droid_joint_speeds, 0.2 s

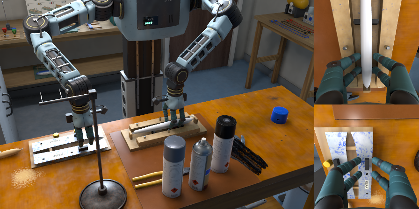R joints 60 76 -82 98 79 -70 23, 427 -412 65, -1 0 -100, 100 1 -1, 22, tips 19 -19 131, 19 19 131, -19 19 131, -19 -19 131. L joints 94 -5 -126 79 -76 55 -103, 423 -56 55, -1 -1 -100, -100 1 1, 26, tips 19 21 131, 19 -21 131, -19 -21 131, -19 22 131. Torso joints 852. Base. Camera 1375 -523 824, -77 32 -55, 37 93 2

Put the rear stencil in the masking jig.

[0.00, 0.00, 0.00, 0.00, 0.00, 0.00, 0.00, 0.80, 0.000, 0.000, 0.000, 0.000, 0.000, 0.000, 0.000, 0.000, 0.000, 0.000, 0.000, 0.000, 0.26, 0.19, 0.13, 0.31, 0.07, 0.12, 0.04, 0.76, 0.000, 0.000, 0.000, 0.000, 0.000, 0.000, 0.000, 0.000, 0.000, 0.000, 0.000, 0.000, 0.000, 0.000, 0.000, 0.00]
